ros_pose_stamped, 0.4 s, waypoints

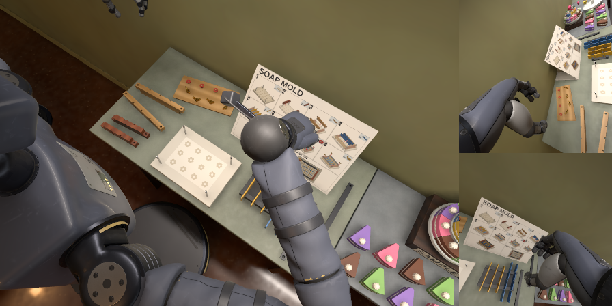R 476 -210 440, 0 0 -100, 100 0 0, 44, tips 15 17 124, 21 76 126, 4 76 125, -12 76 122, -27 77 109. L 441 346 436, 6 -4 -100, -79 60 -8, 50, tips 15 -15 124, 24 -79 126, 6 -79 125, -10 -41 66, -21 -39 60. Base. Camera 200 -334 1054, 25 28 -93, 75 -66 1
right_pose: {position: {x: 0.4758, y: -0.2103, z: 0.4404}, orientation: {x: 0.707, y: 0.707, z: 0.001, w: 0.000}}
right_gripper: {position: 0.0437}
right_thumb: {thumb_x: 0.0151, thumb_y: 0.0172, thumb_z: 0.1244}
right_index: {index_x: 0.0210, index_y: 0.0756, index_z: 0.1256}
right_middle: {middle_x: 0.0041, middle_y: 0.0762, middle_z: 0.1254}
right_ring: {ring_x: -0.0124, ring_y: 0.0762, ring_z: 0.1218}
right_little: {little_x: -0.0273, little_y: 0.0775, little_z: 0.1093}
left_pose: {position: {x: 0.4409, y: 0.3457, z: 0.4360}, orientation: {x: -0.444, y: 0.895, z: -0.033, w: 0.019}}
left_gripper: {position: 0.0497}
left_thumb: {thumb_x: 0.0152, thumb_y: -0.0145, thumb_z: 0.1243}
left_index: {index_x: 0.0236, index_y: -0.0793, index_z: 0.1256}
left_middle: {middle_x: 0.0058, middle_y: -0.0792, middle_z: 0.1254}
left_ring: {ring_x: -0.0100, ring_y: -0.0405, ring_z: 0.0656}
left_little: {little_x: -0.0212, little_y: -0.0388, little_z: 0.0596}
base: {forward: 0.0000, left: 0.0000, turn_left: 0.000}

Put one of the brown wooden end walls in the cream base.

right_pose: {position: {x: 0.4595, y: -0.2852, z: 0.3422}, orientation: {x: 0.707, y: 0.707, z: 0.001, w: 0.001}}
right_gripper: {position: 0.0353}
right_thumb: {thumb_x: 0.0151, thumb_y: 0.0214, thumb_z: 0.1239}
right_index: {index_x: 0.0210, index_y: 0.0725, index_z: 0.1256}
right_middle: {middle_x: 0.0041, middle_y: 0.0727, middle_z: 0.1254}
right_ring: {ring_x: -0.0124, ring_y: 0.0731, ring_z: 0.1217}
right_little: {little_x: -0.0271, little_y: 0.0750, little_z: 0.1092}
left_pose: {position: {x: 0.4020, y: 0.3390, z: 0.3517}, orientation: {x: -0.193, y: 0.978, z: -0.077, w: 0.015}}
left_gripper: {position: 0.0413}
left_thumb: {thumb_x: 0.0152, thumb_y: -0.0173, thumb_z: 0.1242}
left_index: {index_x: 0.0236, index_y: -0.0758, index_z: 0.1256}
left_middle: {middle_x: 0.0058, middle_y: -0.0765, middle_z: 0.1254}
left_ring: {ring_x: -0.0102, ring_y: -0.0406, ring_z: 0.0662}
left_little: {little_x: -0.0212, little_y: -0.0386, little_z: 0.0600}
